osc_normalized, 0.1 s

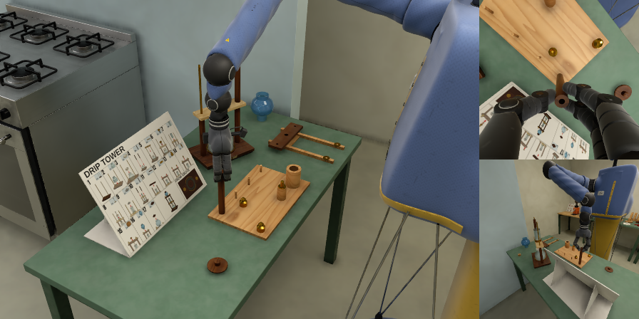R 671 52 172, -1 0 -100, -61 79 0, 8, tips 0 -15 176, 15 15 178, -15 15 177. Base. Camera 11 1191 1136, 38 -73 -57, -89 -46 0

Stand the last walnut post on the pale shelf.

[-0.002, 0.005, 0.055, 0.000, 0.000, 0.000, 1.00, 0.000, 0.000, 0.000, 0.000, 0.000, 0.000, 0.000, 0.000, 0.000, 0.000, 0.000, 0.000]
